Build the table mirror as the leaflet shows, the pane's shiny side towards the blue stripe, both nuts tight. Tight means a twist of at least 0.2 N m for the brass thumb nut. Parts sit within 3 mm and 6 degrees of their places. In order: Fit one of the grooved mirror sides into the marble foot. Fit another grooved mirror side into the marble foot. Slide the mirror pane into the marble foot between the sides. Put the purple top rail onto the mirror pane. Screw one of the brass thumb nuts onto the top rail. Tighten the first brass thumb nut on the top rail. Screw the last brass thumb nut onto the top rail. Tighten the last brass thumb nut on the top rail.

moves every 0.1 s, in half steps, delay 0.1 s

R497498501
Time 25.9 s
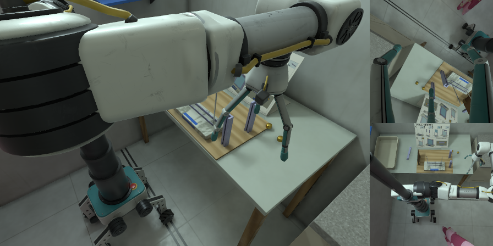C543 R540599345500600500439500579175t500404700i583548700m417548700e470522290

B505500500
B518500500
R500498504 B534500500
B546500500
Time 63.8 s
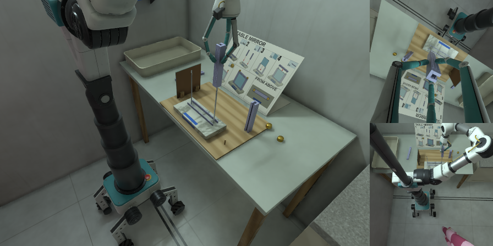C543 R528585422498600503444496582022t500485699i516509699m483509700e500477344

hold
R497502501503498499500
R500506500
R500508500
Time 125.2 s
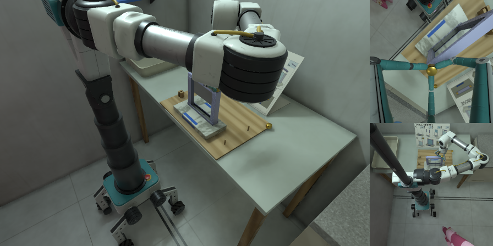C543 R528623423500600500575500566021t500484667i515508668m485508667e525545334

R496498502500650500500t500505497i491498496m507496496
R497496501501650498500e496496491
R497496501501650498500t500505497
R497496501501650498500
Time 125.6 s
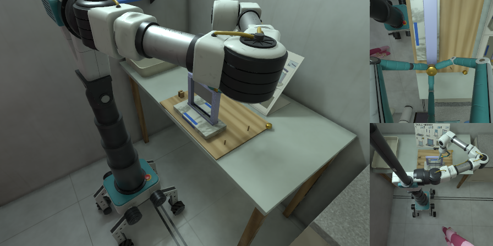C543 R528623423501600500596499472020t500485666i515508668m485508667e526545335

R497496501502652501500
R497496501502652501500
R497496501502650501500
R497496501501650498500e497494494
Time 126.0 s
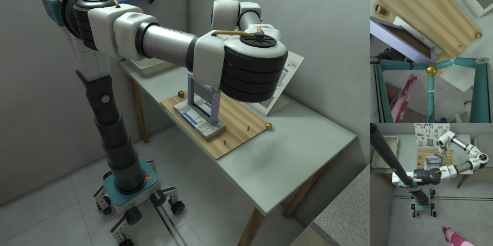C543 R529623423500600500548500412020t500485666i515508668m485508667e526545335

R497496501501650498500
R497496501501650498500
R497496501502650501500
R496496500502652501500
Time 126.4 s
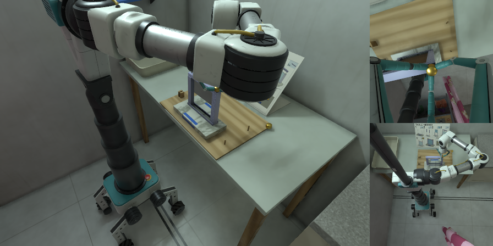C543 R529623423501600500462500408020t500485666i515508668m485508667e526545335

R496496500500652500500
R496496500500650500500
R496496500500650500500e496494491
R496496500501650498500i491498496
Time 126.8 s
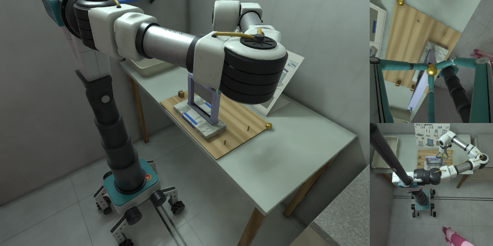C543 R529623423500600500401500483020t500485666i515508667m485508667e525545335

R496496500501650498500
R496496500501650498500
R496496500500652500500
R496496500500652500500
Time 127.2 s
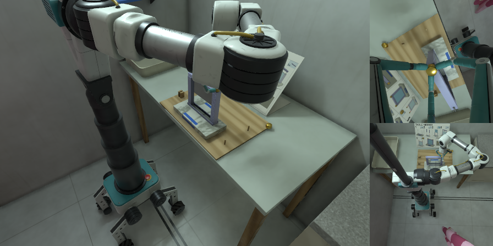C543 R529623422501600500418500558020t500485666i514509667m485508667e525545334

R496496502500634500500t500504498i493499497m506497497
R497496501500550500500t500501499i498499499m502499499
R497496501500456500500t500499500i501500500m499500500e495496493
R499496502500386500500t500499500i501501500m499501500
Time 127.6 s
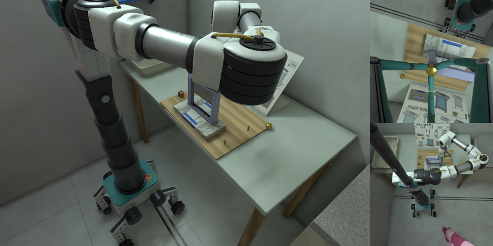C543 R529623422500600500465500594021t500484667i515509668m484508667e525546334

R498496503500358500500t500498500i502501500m499501500
R496498502498350499500t500498500i502501500m498502500
R496498502498350499500t500497500i503501500m497502500e499496495
R497498501498350499500m498501500
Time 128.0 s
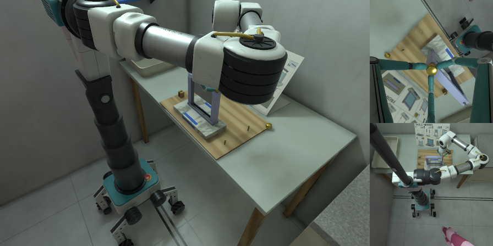C543 R529623423500600500408500538027t500481667i517510668m482510668e525545335

R497498501500350500500t500498500
R497498501500350500500
R496498502500350500500m501501500
R496498502498350499500t500499501e498498496
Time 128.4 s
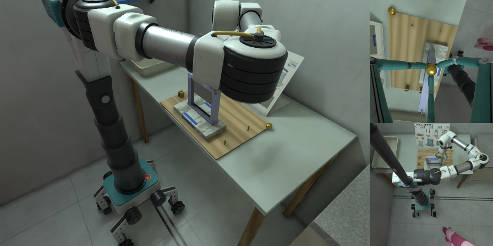C543 R529623423500600500418500443031t500479667i519511668m481510668e525545335

R495498501498348499500
R496496500500348500500
R496498500500350500500
R496498500500350500500
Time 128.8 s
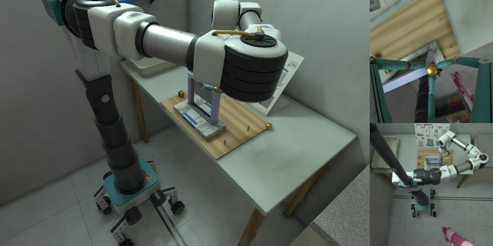C543 R529623423500600500483500401031t500478668i519511668m481511668e526545335

R496498500500350500500e495496493
R495498501500350500500
R496496500500350500500
R496496500500350500500
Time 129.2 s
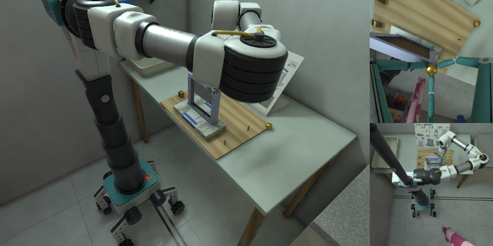C543 R528623423500600500566500425031t500478668i519511668m481511668e525545335

R496498500498350499500
R497498501498350499500e497496494
R497498501498348499500
R498498499500348500500
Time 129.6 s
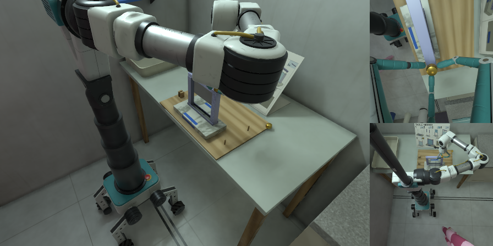C543 R528623423501600500599499516031t500478668i519511668m481511668e526545335

R498498499500350500500t500503500i497498500m502498500
R498498499500350500500t500505500i495497500m504497500
R497496501498358499500t500505500m504497500
R497498501498400499500t500505500i499500500m504498500
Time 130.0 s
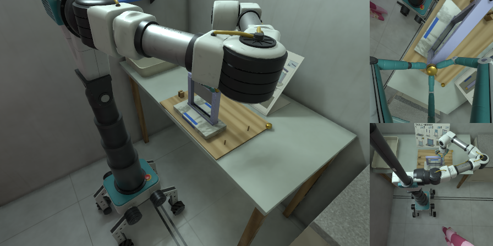C543 R529623423501600500550499587023t500483668i516510668m484509668e525545334

R496498500498448499500t500502500i500499499m501500500
R497498501500482500500t500502498i496498498m503499498
Rt500504497i493496496m506497496
hold
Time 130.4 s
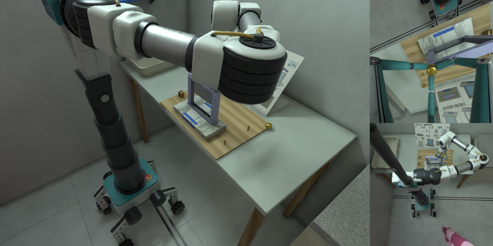C543 R529623422501600500528500596022t500484667i515509668m485509668e525545334

R497496501
R497496501500508500500i495497498
R497496501500550500500e497494494
R497496501500598500500
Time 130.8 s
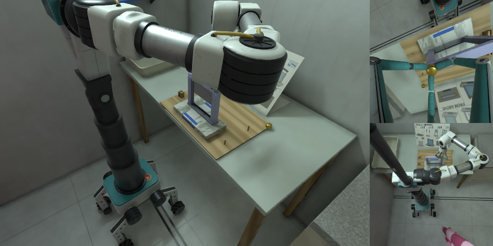C543 R529623422500600500535500593021t500484667i515508667m485509667e525545334

R496496502500634500500
R495496501500646500500i493499497
R496496502500650500500t500505497i492499496m506496496
R496496502501650498500i491498496m507495496e497496494
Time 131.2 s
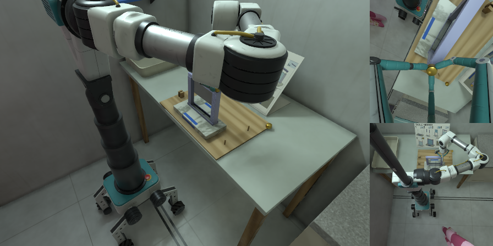C543 R528623423500600500593500538021t500484667i515508668m485509667e526545335

R497496501501650498500t500506497m508495496
R497496501501650498500
R497496501502652501500
R497496501502652501500t500505497
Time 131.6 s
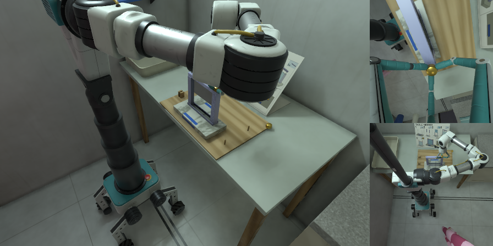C543 R528623423501600500587499451020t500485667i515508667m485508667e526545335

R497496501502650501500e495498493
R497496501500650500500
R497496501500650500500
R497496501501652498500
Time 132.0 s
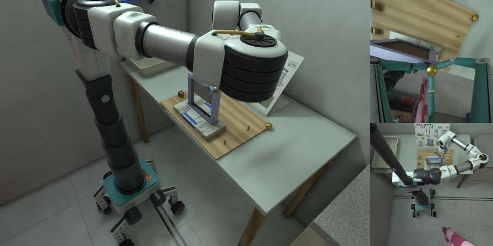C543 R529623423500600500516500401020t500485667i515508667m485508667e526545335

R497496501501650498500
R496496500501650498500e496494491
R496496500500650500500
R496496500500652500500
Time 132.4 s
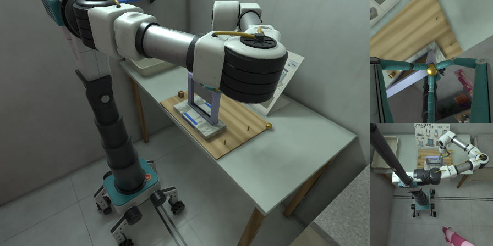C543 R529623423501600500425500434020t500484667i515508667m485508667e526545335

R496496500502652501500
R496496500501650498500i491499496
R496496500501650498500
R496496500500650500500
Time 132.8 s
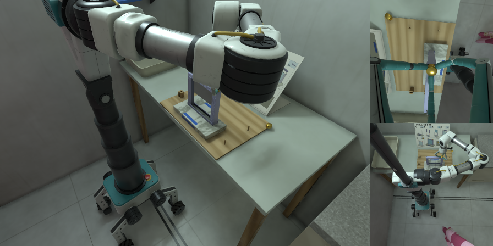C543 R529623423501600500400501506020t500484667i514509667m485508667e525545335

R496496500500650500500e496496491
R496496500500650500500
R496496500501650498500
R495496501501634498500t500504498i493499497m506497496
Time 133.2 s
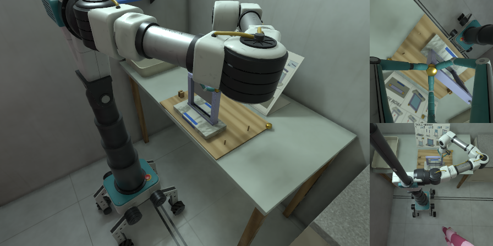C543 R529623422500600500442500581020t500485667i514509667m485508667e525545334

R497496501500552500500t500501499i498499499m502499499
R497496501500456500500t500499500i501500500m499500500
R499496502500386500500t500499500i501501500m499500500
R499496502500358500500t500498500i502501500m499501500e496496495
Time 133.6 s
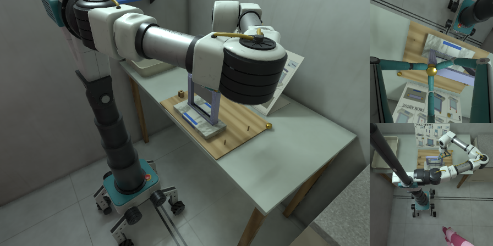C543 R529623422501600500442500581023t500483667i515510668m483508668e525546334

R496498502498352499500t500498500i502501500m498502500
R496498502498350499500t500497500i503501500m498502500
R496498502498350499500t500497500
R497498501498348499500
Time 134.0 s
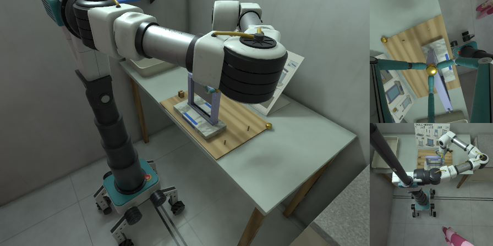C543 R529623423500600500400500506029t500480667i518511668m481510668e525545335

R497498501500350500500e495496493
R496498502500350500500
R496496502500350500500
R496496502500350500500t500499501
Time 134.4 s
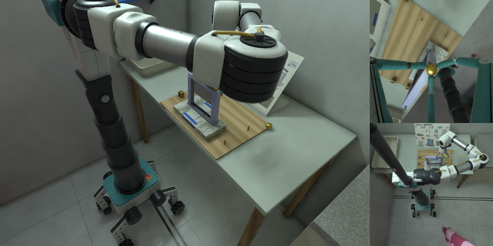C543 R529623423500600500442500419031t500479667i519511668m481510668e526545335

R496498500498350499500
R496498500498350499500e497496494
R496498500500348500500
R495498501500348500500
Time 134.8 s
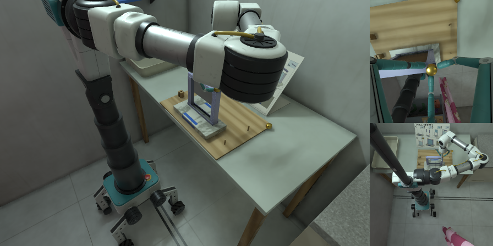C543 R529623423500600500528500404031t500478668i519511668m481510668e526545335

R496498500500350500500
R496498500500350500500
R496498500498350499500
R496498500498350499500e497494494
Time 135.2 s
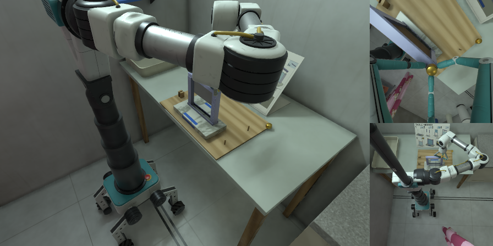C543 R528623423501600500587500451031t500478668i519511668m481510668e525545335

R497496501498350499500
R497496501500350500500
R498498499499350502500
R497498498499350502500t500503500i498498500m503499500
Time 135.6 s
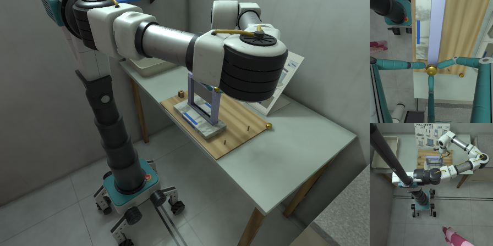C543 R528623422500600500588500548031t500478668i519511668m481510668e525545334

R498498499498350499500t500505500i496497500m505498500
R497498501498358499500t500505500i496497500e497498494
R497498501498398499500t500505500i495497500m505497500
R496498500500446500500t500505500i500500499m500500499
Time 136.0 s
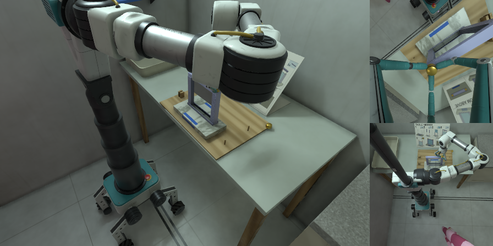C543 R529623422501600500532500595021t500484668i515509669m485508668e525545335

R497496501t500502498i498499498m503499498
Rt500504496i495497496m507497496
Rt500506496i491495496m510495495
R496496502500508500500i492495496
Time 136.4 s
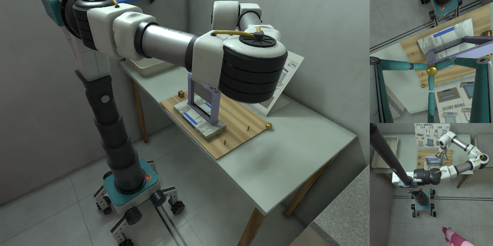C543 R529623422500600500528500596020t500485667i515509667m485508667e525545334

R496496502500550500500i492496496
R496496502500598500500
R496496502500632500500t500505497
R496498502500646500500e497498494
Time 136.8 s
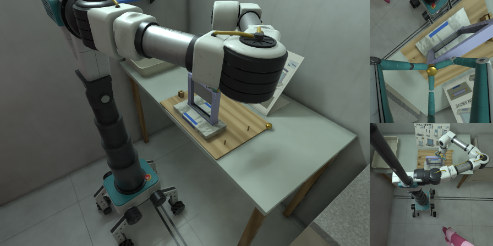C543 R528623423500600500575500566020t500485667i515508667m485508667e525545334

R496498502500650500500
R496496502500650500500
R497496501500650500500
R497496501500650500500i491498496
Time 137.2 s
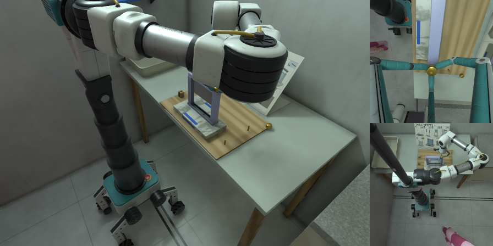C543 R528623423500600500599500483020t500485667i515508667m486508667e526545335

R497496501501652498500e496494491
R497498501501652498500
R497496501501652498500
R497496501502650501500
